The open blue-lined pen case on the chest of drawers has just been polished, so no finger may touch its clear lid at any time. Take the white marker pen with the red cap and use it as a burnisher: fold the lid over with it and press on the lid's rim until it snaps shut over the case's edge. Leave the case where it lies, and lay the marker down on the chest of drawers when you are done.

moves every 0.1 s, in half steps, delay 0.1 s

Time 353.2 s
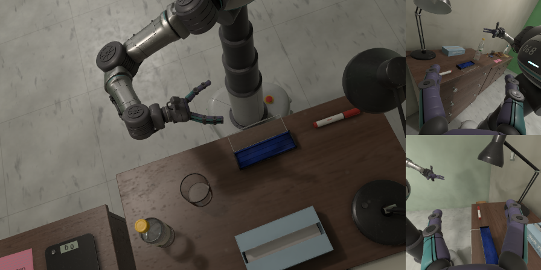C567 R475705347595513527528498404083t500450596i508549597m492549597e412715384 L557717438449509414415481549083t500550596i508451597m492451597e559682515

hold
R500494500 L500494500
R500482500e500484500 L500482500e500484500
R500468500e500466500 L500468500e500466500
R500454500e500456500 L500454500e500456500
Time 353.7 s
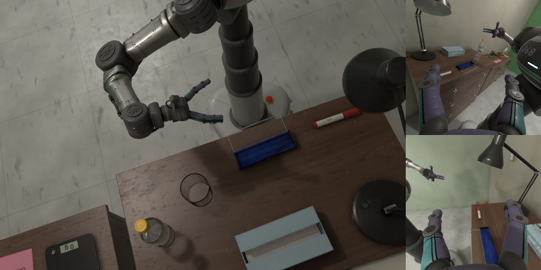C567 R475703347595513527528498404083t500450596i508549597m492549597e412714383 L557714438449509414415481549083t500550596i508451597m492451597e558680516

R500448500e499454499 L500448500e497452503
R500452500e500456500 L500452500e497456503
R500456500e500458500 L499456501e499458501
R500458500e500460500 L500458500e500458500
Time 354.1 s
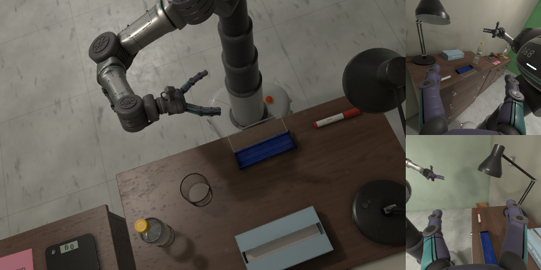C567 R475692346595513527528498404083t500450596i508549597m492549597e412704383 L557704438449509414415481549083t500550596i508451597m492451597e558671516

R500460500e500460500 L500460500e500460500
R500460500e500460500 L500462500e500460500
R500464500e501462501 L500464500e501462499
R500474500e501466504 L500474500e504468496
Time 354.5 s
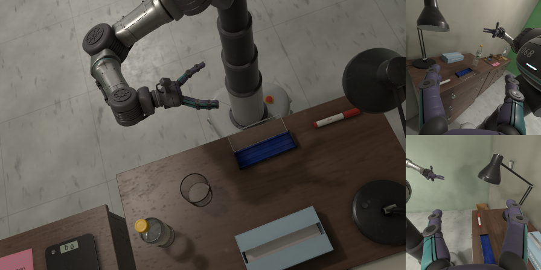C567 R475684346595513527528498404083t500450596i508549597m492549597e412695383 L557695438449509414415481549083t500550596i508451597m492451597e558662516

hold
hold
hold
hold
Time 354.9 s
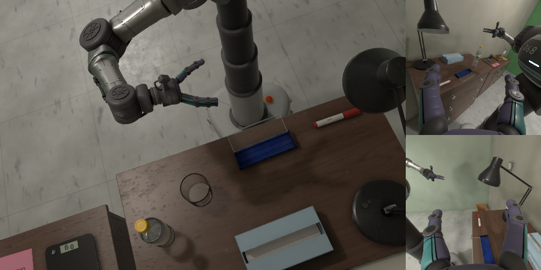C567 R475682346595513527528498404083t500450596i508549597m492549597e412691384 L557694438449509414415481549083t500550596i508451597m492451597e559658515

hold
Re497494503
Re490466504
Re485448508
Re488440505
